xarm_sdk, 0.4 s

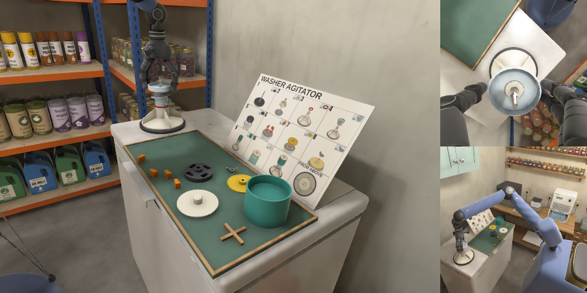R 800 114 179, 0 1 -100, -62 79 1, 106, tips 0 -65 177, 15 63 178, -15 64 178. Base. Camera 462 -924 453, 47 76 -46, 86 -51 4
arm.set_servo_cartesian([800.4, 113.7, 179.3, 179.5, 0.3, -142.0])
arm.set_gripper_position(593)
arm.move_thumb(0.0, -65.0, 176.5)
arm.move_index(15.2, 63.1, 178.4)
arm.move_middle(-15.2, 64.4, 178.1)
base.move(0.0, 0.0, 0.0)

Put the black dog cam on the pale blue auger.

arm.set_servo_cartesian([800.9, 114.5, 193.1, 179.6, 0.2, -141.9])
arm.set_gripper_position(606)
arm.move_thumb(0.0, -66.0, 176.6)
arm.move_index(15.2, 65.3, 178.2)
arm.move_middle(-15.2, 65.0, 178.1)
